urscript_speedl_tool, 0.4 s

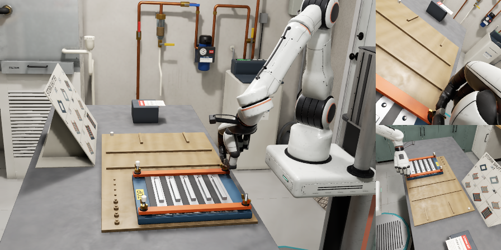R 155 587 1262, -1 100 0, -18 0 98, 0, tips 23 52 153, 27 80 154, 9 64 89, -15 61 79, -31 59 72. Base. Camera 645, 2 34 94, 100 -5 0

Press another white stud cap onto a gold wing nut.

speedl(in_tool([-0.001, 0.000, -0.024, 0.00, 0.00, 0.00]), a=5)
rq_move(254)
set_thumb([0.003, 0.000, -0.001])
set_index([-0.001, 0.003, 0.003])
set_middle([0.000, 0.000, 0.000])
set_ring([0.000, 0.000, 0.000])
set_little([0.000, 0.000, 0.000])
set_base([0.000, 0.000, 0.000])
